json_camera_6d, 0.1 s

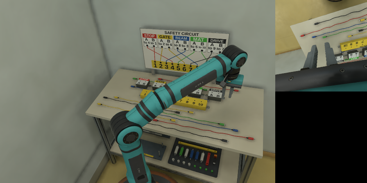R 442 15 1076, 15 72 67, -89 -20 40, 20. Base. Camera 1150, -14 -74 -66
{"arm": {"position": [0.442, 0.015, 1.076], "rotation": [-0.424, 0.662, -0.618, -0.893, -0.195, 0.405], "gripper": 0.020}, "base": [0.000, 0.000, 0.000]}

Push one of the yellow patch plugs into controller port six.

{"arm": {"position": [0.432, 0.007, 1.087], "rotation": [-0.491, 0.644, -0.587, -0.859, -0.243, 0.451], "gripper": 0.020}, "base": [0.000, 0.000, 0.000]}
